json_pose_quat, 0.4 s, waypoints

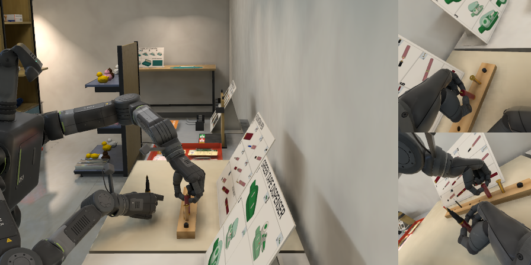R 471 26 50, 5 95 -29, 100 -6 -3, 2, tips 18 34 106, 19 58 107, 7 45 63, -10 43 56, -22 41 51. L 597 -39 59, 0 0 -100, -82 57 0, 4, tips 18 -32 106, 18 -58 108, 7 -44 73, -10 -41 65, -21 -39 59. Base. Camera 672 -1421 582, -3 98 -22, 100 3 -1
{"right": {"position": [0.471, 0.026, 0.050], "rotation": [0.415, -0.593, -0.543, -0.425], "gripper": 0.002, "thumb": [0.018, 0.034, 0.106], "index": [0.019, 0.058, 0.107], "middle": [0.007, 0.045, 0.063], "ring": [-0.010, 0.043, 0.056], "little": [-0.022, 0.041, 0.051]}, "left": {"position": [0.597, -0.039, 0.059], "rotation": [0.001, -0.463, 0.886, 0.001], "gripper": 0.004, "thumb": [0.018, -0.032, 0.106], "index": [0.018, -0.058, 0.108], "middle": [0.007, -0.044, 0.073], "ring": [-0.010, -0.041, 0.065], "little": [-0.021, -0.039, 0.059]}, "base": [0.000, 0.000, 0.000]}

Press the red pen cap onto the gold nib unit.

{"right": {"position": [0.471, 0.026, 0.047], "rotation": [0.416, -0.595, -0.542, -0.423], "gripper": 0.000, "thumb": [0.020, 0.054, 0.095], "index": [0.023, 0.039, 0.094], "ring": [-0.011, 0.042, 0.056], "little": [-0.021, 0.041, 0.051]}, "left": {"gripper": 0.000, "thumb": [0.018, -0.039, 0.103], "index": [0.019, -0.051, 0.104], "middle": [0.007, -0.044, 0.069], "ring": [-0.010, -0.041, 0.061], "little": [-0.020, -0.040, 0.055]}}
